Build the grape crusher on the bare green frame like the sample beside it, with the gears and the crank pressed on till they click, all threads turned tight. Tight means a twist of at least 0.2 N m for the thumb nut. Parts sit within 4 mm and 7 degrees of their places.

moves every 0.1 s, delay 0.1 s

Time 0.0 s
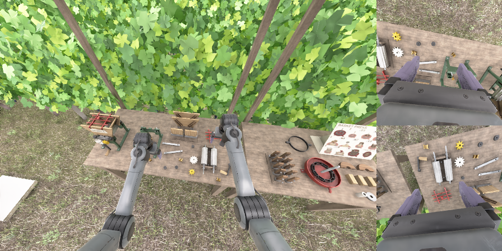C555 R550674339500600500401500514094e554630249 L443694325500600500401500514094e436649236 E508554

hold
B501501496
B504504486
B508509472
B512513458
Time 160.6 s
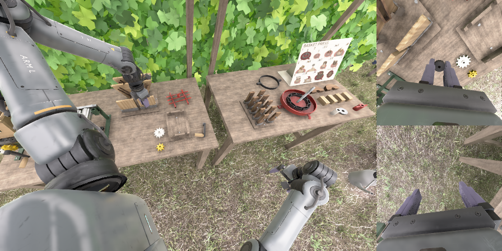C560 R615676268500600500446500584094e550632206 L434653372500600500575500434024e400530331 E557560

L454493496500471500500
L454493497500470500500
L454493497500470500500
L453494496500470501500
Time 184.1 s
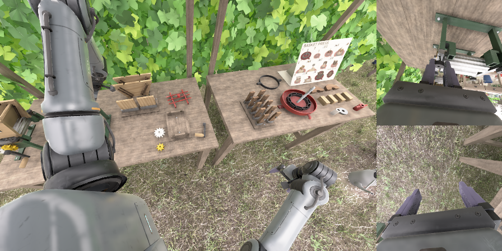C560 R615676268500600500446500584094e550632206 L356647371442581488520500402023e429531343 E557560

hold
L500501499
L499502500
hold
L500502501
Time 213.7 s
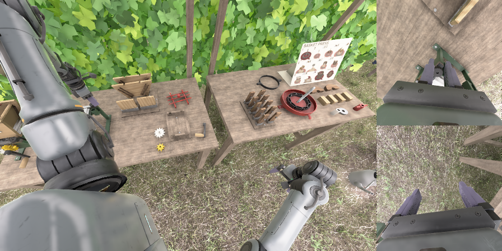C560 R615676268500600500446500584094e550632206 L360651374500600500568500426027e404529333 E557560

L482499490
L476499483
L479499483
L487499487
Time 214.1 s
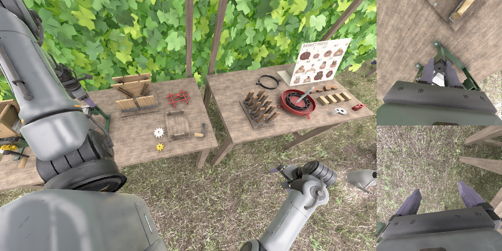C561 R615676268500600500446500584094e549632206 L354651370502600499568498426028e401530332 E557560

L499499494
L511500501
L518500510
L524500517
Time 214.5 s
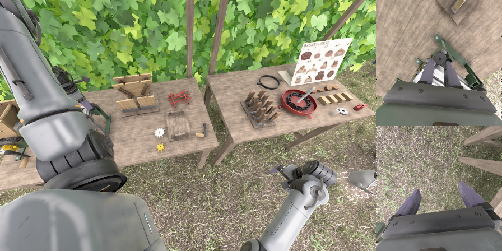C560 R615676268500600500446500584094e550632206 L352651367500600500568500426028e401529332 E557560

L520500517
L513501513
L501501506
L488499499
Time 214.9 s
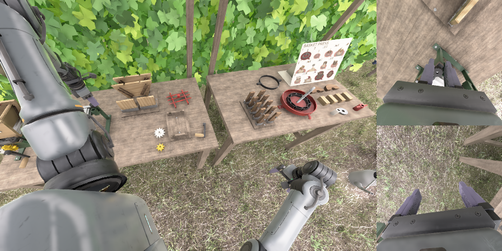C560 R615676268500600500446500584094e550632206 L360651374500600500568500426027e404529333 E557560

L482499490
L477500483
L479499484
L487499487
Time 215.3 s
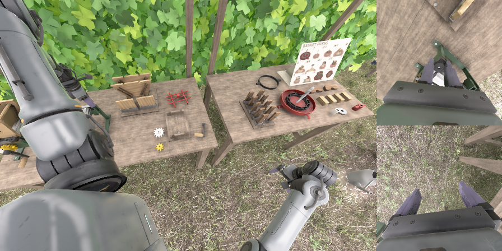C561 R615676268500600500446500584094e549632206 L354651370501600499568499426028e401530332 E557560

L500498494
L512500501
L518501510
L523501516
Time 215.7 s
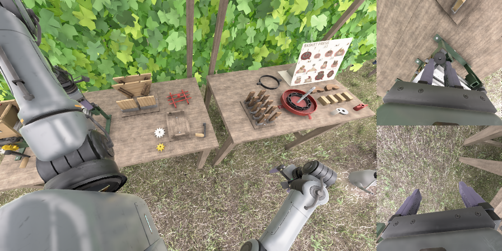C560 R615676268500600500446500584094e550632206 L353650367500600500568500426027e402529332 E557560

L521501516
L512501514
L501501506
L489500499
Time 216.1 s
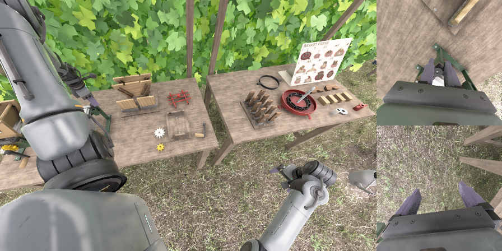C560 R615676268500600500446500584094e550632206 L360651374500600500568500426027e404529333 E557560

L482500490
L477500483
L479499483
L486499486
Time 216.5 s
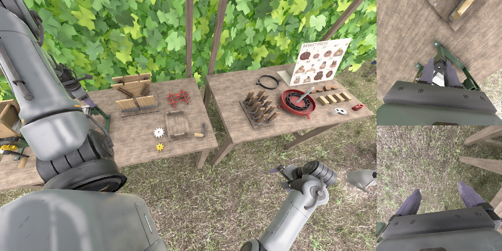C561 R615676268500600500446500584094e549632206 L355651370502600499568498426028e401530332 E557560

L498499493
L509500501
L513500507
L513500510
